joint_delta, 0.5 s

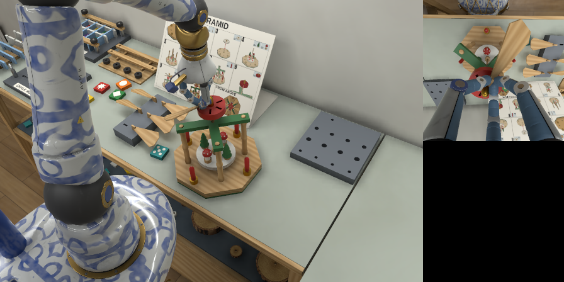R joints -29 15 -25 116 12 48 -63, 456 59 252, 5 5 -100, 50 87 6, 1, tips 0 -13 145, 6 4 146, -4 3 146. Torso joints 566. Base. Camera -89 -444 879, 52 46 -72, 60 -80 -8

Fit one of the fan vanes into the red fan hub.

R492496498500491500516499t500511495i485491490m515491490 B500500500
